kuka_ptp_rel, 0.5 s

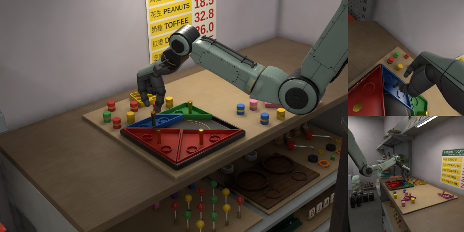R joints -61 19 93 -9 -74 15, 400 543 94, 1 2 -100, 70 71 3, 11, tips 19 34 149, 21 78 150, 9 51 85, -13 48 78. Torso joints 745. Base. Camera -898 451 726, 89 2 -46, 0 -100 -4

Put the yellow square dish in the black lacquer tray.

PTP_REL {A1 10.30, A2 11.10, A3 -11.90, A4 14.48, A5 2.09, A6 -21.94}
GRIP(11.7)
SET_middle({middle_x -1.0, middle_y 0.1, middle_z 2.4})
SET_ring({ring_x 0.0, ring_y 0.5, ring_z 0.9})
